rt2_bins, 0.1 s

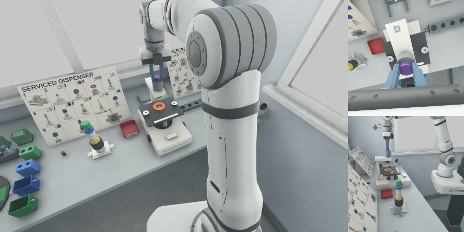R 586 146 1165, 6 2 -100, 18 -98 -1, 26. Base. Camera 4 141 1525, 69 -8 -72, -11 -99 0

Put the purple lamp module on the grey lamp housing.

0 128 128 128 128 128 128 106 128 128 128
